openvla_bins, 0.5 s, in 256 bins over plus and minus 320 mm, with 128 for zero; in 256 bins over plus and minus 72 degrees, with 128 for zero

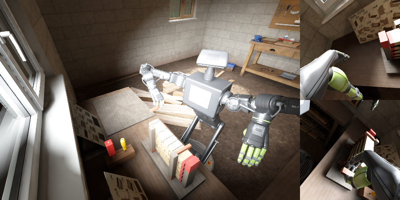R 64 44 976, 4 80 59, 52 49 -70, 11, tips 14 34 124, 24 60 125, 6 61 125, -10 42 56, -22 42 51. L 400 215 589, 4 81 59, 55 -51 66, 96, tips 15 12 123, 21 -106 124, 4 -106 125, -13 -107 122, -28 -104 102. Base. Camera 896, -3 -81 -59

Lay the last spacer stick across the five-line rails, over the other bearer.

149 148 93 128 128 128 0 128 128 128 128 128 128 128 128 128 128 128 128 128 128 128 128 129 128 128 128 128 255 128 128 128 128 128 128 128 128 128 128 128 128 128 128 128 128 128 128
